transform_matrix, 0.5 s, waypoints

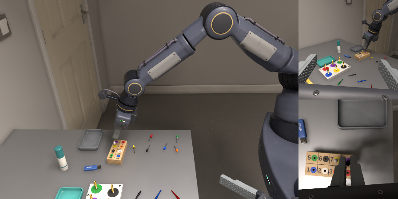R 672 -80 63, 36 7 -93, 19 -98 0, 7. L 358 270 229, 83 -55 -7, -56 -82 -12, 110. Camera 400 592 647, 18 -83 -53, -98 -18 -4
right matrix: 0.913 0.191 0.361 0.672 0.178 -0.982 0.069 -0.080 0.368 0.001 -0.930 0.063; gripper: 0.007
left matrix: -0.007 -0.558 0.830 0.358 -0.137 -0.821 -0.554 0.270 0.991 -0.117 -0.071 0.229; gripper: 0.110

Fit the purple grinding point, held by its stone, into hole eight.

right matrix: 0.913 0.191 0.361 0.672 0.178 -0.982 0.069 -0.080 0.368 0.001 -0.930 0.058; gripper: 0.000
left matrix: -0.008 -0.558 0.830 0.358 -0.138 -0.821 -0.554 0.270 0.990 -0.119 -0.070 0.229
